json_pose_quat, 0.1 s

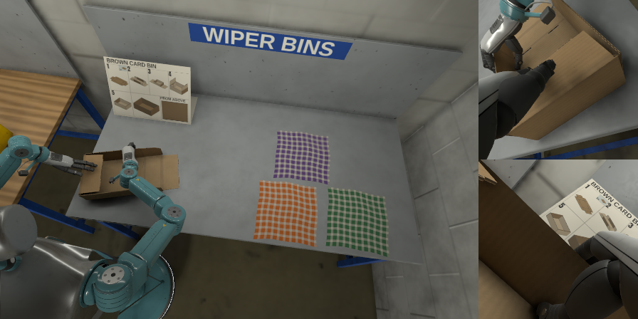R 610 42 846, 43 19 -88, 80 36 48, 23, tips 16 26 123, 21 61 125, 4 67 125. L 432 245 908, -14 17 -97, -43 88 22, 30, tips 55 -104 74, 27 -144 97, 4 -154 100. Base. Camera 140 -542 1978, 44 5 -90, 21 -98 5
{"right": {"position": [0.610, 0.042, 0.846], "rotation": [0.134, 0.527, 0.814, 0.205], "gripper": 0.023, "thumb": [0.016, 0.026, 0.123], "index": [0.021, 0.061, 0.125], "middle": [0.004, 0.067, 0.125]}, "left": {"position": [0.432, 0.245, 0.908], "rotation": [0.051, 0.226, -0.967, -0.101], "gripper": 0.030, "thumb": [0.055, -0.104, 0.074], "index": [0.027, -0.144, 0.097], "middle": [0.004, -0.154, 0.100]}, "base": [0.000, 0.000, 0.000]}

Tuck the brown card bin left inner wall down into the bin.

{"right": {"position": [0.612, 0.042, 0.841], "rotation": [0.134, 0.527, 0.814, 0.206], "thumb": [0.017, 0.026, 0.124], "index": [0.021, 0.060, 0.124]}, "left": {"position": [0.428, 0.249, 0.900], "rotation": [0.066, 0.219, -0.964, -0.132], "gripper": 0.016, "thumb": [0.055, -0.104, 0.075], "index": [0.027, -0.144, 0.096], "middle": [0.007, -0.145, 0.110]}}
